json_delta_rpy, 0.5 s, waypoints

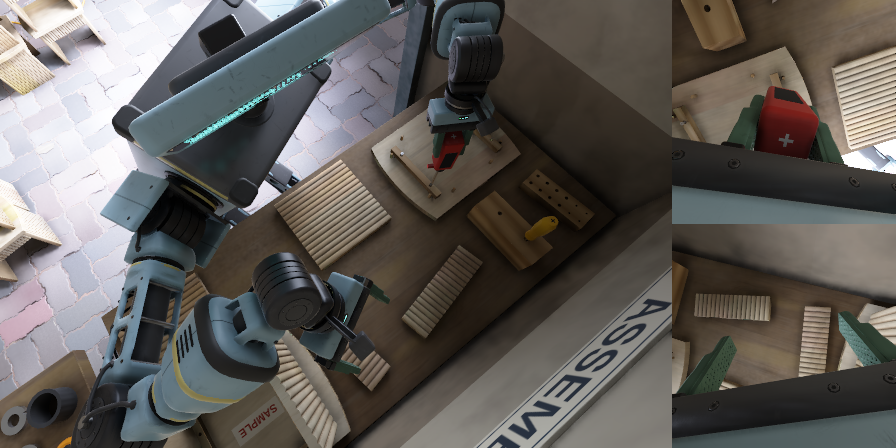R 503 -265 295, 53 3 -85, 2 -100 -3, 110. L 504 159 228, 11 -19 -97, -85 -53 0, 42. Base. Camera 497 -289 880, -20 27 -94, 89 44 -6

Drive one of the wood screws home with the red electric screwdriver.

{"right": {"position": {"x": -0.2, "y": 0.0, "z": 0.1}}, "left": {"position": {"x": -1.2, "y": 1.9, "z": -8.8}, "grip": 0.29}}
